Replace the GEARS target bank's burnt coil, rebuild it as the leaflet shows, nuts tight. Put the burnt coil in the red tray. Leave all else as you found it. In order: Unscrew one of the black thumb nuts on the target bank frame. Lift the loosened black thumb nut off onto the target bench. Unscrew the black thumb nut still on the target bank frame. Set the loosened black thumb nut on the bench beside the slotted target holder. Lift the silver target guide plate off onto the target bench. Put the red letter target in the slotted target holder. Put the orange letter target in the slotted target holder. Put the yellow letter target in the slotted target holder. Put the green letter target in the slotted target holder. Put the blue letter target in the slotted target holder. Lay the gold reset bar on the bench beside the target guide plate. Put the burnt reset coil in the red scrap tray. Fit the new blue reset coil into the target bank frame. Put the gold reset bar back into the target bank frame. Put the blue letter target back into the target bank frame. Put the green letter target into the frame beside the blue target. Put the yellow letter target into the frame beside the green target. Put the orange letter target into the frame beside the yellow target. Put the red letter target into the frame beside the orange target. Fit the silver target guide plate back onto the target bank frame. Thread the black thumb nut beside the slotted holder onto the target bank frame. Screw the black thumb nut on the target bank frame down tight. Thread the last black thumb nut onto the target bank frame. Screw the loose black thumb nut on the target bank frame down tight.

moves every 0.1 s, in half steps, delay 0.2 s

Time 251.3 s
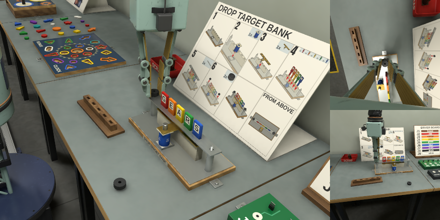C533 R499606429500600500598500521024e431430459

R500498500500586500500
R500498500500586500500
R500498500500586500500
R500498500500586500500
R500498500500588500500
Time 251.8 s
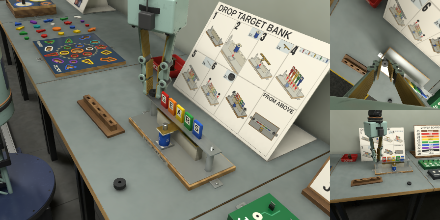C533 R499606429500600500585500447024e431430459

R500498500500586500500
R500498500500586500500
R500498500500586500500
R500498500500586500500
R500498500500576500500
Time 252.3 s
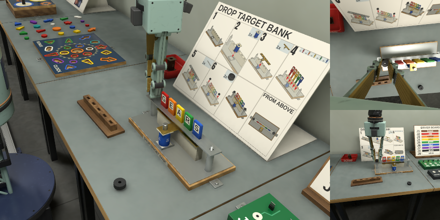C533 R499606429500600500523500403024e431430459

R500498500500546500500
hold
hold
hold
hold
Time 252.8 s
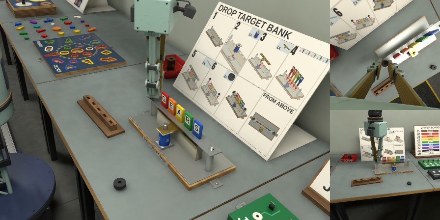C533 R499606429500600500480500402024e431430459

hold
R501496502
hold
hold
R500496500500500500510
R500496500500500500508
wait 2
R501500502500490500500
R500500500500460500500
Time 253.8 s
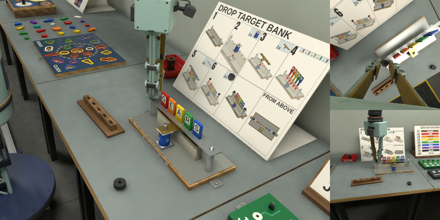C533 R499605429500600500481500402032e430429459

R498500501500430500500
R498500501500414500500
R500500500500412500500
R500500500500414500500
R500500500500414500500
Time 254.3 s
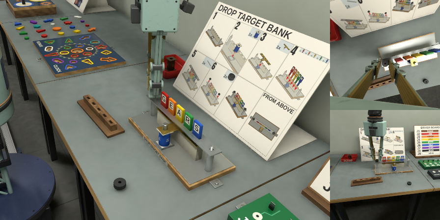C533 R499605429500600500522500403032e430429459

R500500500500414500500
R500500500500414500500
R500500500500414500500
R500500500500414500500
R500500500500414500500
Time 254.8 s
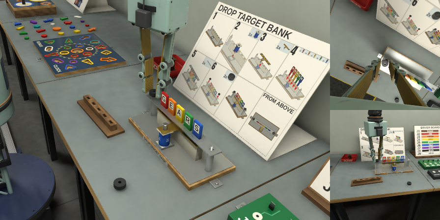C533 R499605429500600500584500446032e430429459

R500500500500414500500
R500500500500414500500
R500500500500414500500
R500500500500414500500
R500500500500414500500
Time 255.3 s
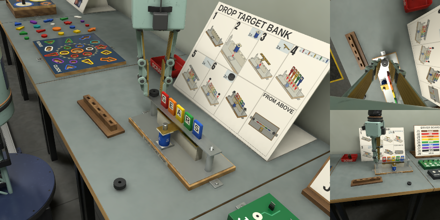C533 R499605429500600500598500521032e430429459

R500500500500414500500
R500500500500414500500
R500500500500414500500
R500500500500414500500
R500500500500414500500
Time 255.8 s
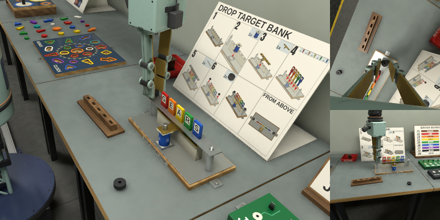C533 R499605429500600500555500583032e431429459

R500500500500414500500
R500500500500414500500
R500500500500414500500
R500500500500414500500
R500500500500414500500
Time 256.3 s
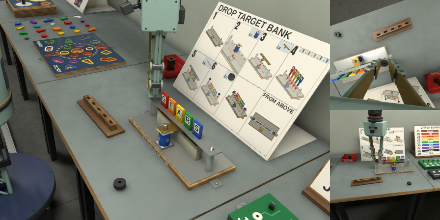C533 R499605429500600500481500598032e431429459

R500500500499414498500
R500500500499414498500
R500500500500414500500
R500500500500414500500
R500500500500414500500
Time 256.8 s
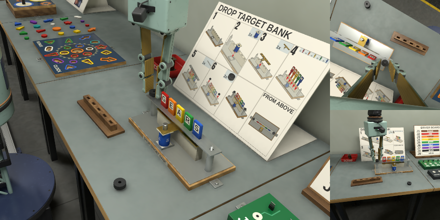C533 R499605429500600500418500557032e430429459

R500500500500416500500
R500500500500414500500
R500500500500414500500
R500498500500414500500
R500500500500414500500
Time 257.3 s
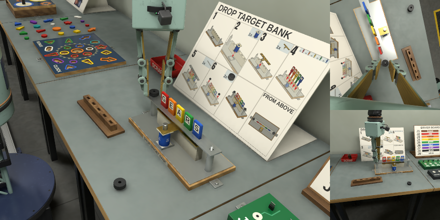C533 R499605429500600500401500483032e430429459

R500502500500414500500
R500500500500430500500
R500500500500462500500
hold
R500500500500500500500
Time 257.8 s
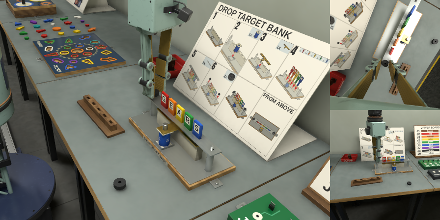C533 R499605429500600500438500421032e430429459

R500500500500500500468
hold
hold
hold
hold
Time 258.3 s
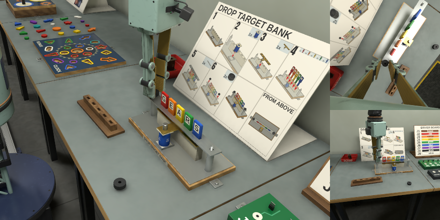C533 R499605429500600500443500418026e430429459

hold
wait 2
R501500502500536500500
R501500502500570500500
R501500502500586500500
R500500500500586500500
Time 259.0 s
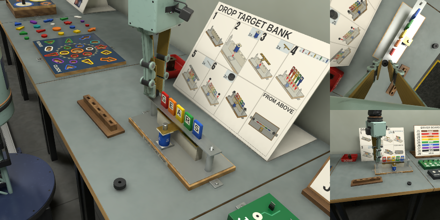C533 R499605429500600500436500423024e430429459

R500500500500588500500
R500500500500588500500
R501500502500588500500
R501500502501586502500
R501500502501586502500
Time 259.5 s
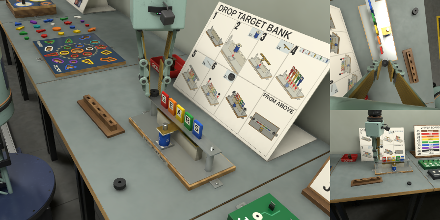C533 R499605429501600500401501490024e430429459

R500500500501586502500
R500500500501586502500
R500500500500586500500
R500500500502586499500
R500500500502586499500
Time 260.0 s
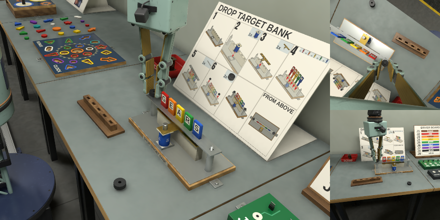C533 R499605429500600499422501562024e430429459

R500500500500586500500
R501500502501586502500
R501500502501586502500
R500500500502586499500
R500500500502588499500
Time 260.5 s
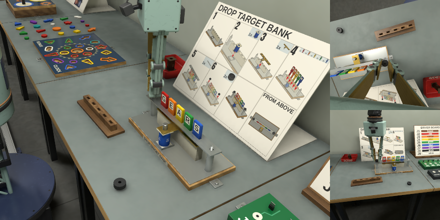C533 R499605429500600499488501599024e431429459

R500498500501586498500
R501498502500586500500
R501498502500586500500
R501498502502586499500
R500498500500586500500
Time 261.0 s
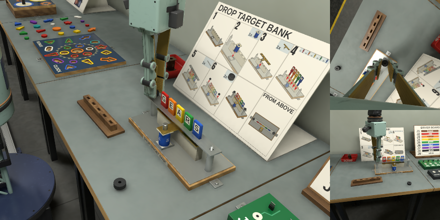C533 R499605429500600499561501579024e431429459

R501498502500586500500
R501498502500586500500
R501498502500588500500
R501498502500586500500
R501498502500586500500
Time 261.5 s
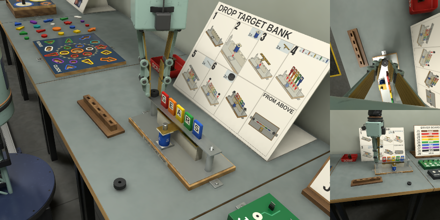C533 R499605429499600500599501514024e431430459

R501498502499586498500
R501498502499586498500
R501498502502588499500
R501498502501586498500
R501498502501586498500
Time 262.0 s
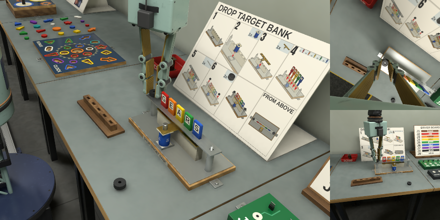C533 R499605429499600499581500441024e431429459

R501498502500586500500
R501498502500588500500
R501498502500588500500
R501498502500576500500
R501498502500544500500
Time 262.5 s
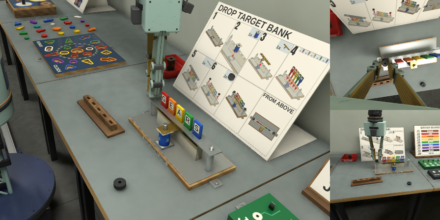C533 R499605429500600500516500401024e431429459

hold
hold
R501498502500500500510
R501498502500500500507
hold
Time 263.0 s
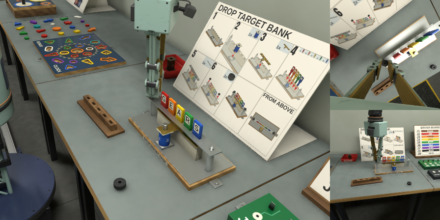C533 R499605429500600500480500402024e431429459

hold
R500500500500498500500
R500500500500474500500
R500500500500442500500
R500500500500420500500
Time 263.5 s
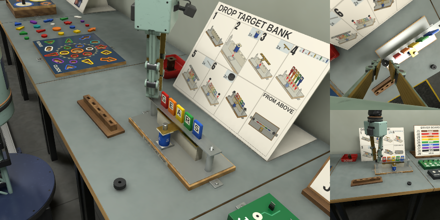C533 R499605430500600500480500402031e431429459

R500500500500414500500
R500500500500412500500
R500500500500412500500
R500500500500414500500
R499500498500414500500
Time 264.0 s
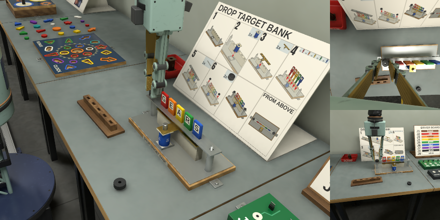C533 R499605430499600500544500410031e431429459

R499500498500414500500
R500500500500414500500
R500500500500414500500
R500500500500414500500
R500500500500414500500
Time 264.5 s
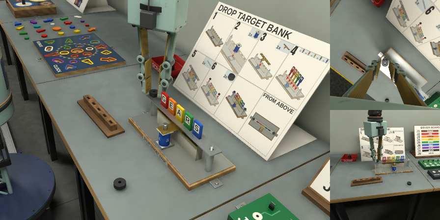C533 R499605429500600500594500467031e431429459

R500500500500414500500
R500500500500414500500
R500500500500414500500
R500500500500414500500
R500500500500414500500
